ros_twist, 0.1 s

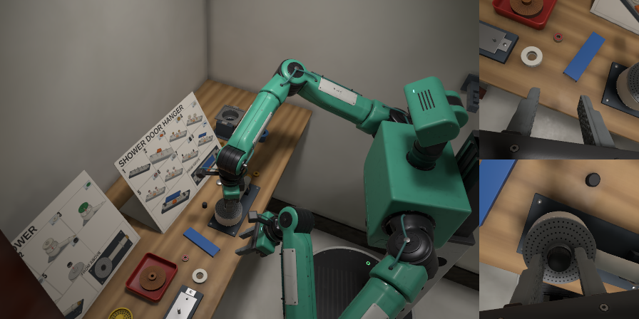R 586 70 92, 1 0 -100, 31 -95 0, 36. L 514 242 143, 63 -2 -78, -2 -100 1, 44. Camera 471 818 1100, 8 -68 -72, -98 -17 5

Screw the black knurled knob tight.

right_twist: {linear: {x: -0.003, y: -0.003, z: -0.003}, angular: {x: 0.00, y: 0.00, z: 2.05}}
right_gripper: {position: 0.036}
left_twist: {linear: {x: 0.000, y: 0.000, z: 0.000}, angular: {x: 0.00, y: 0.00, z: 0.00}}
left_gripper: {position: 0.044}
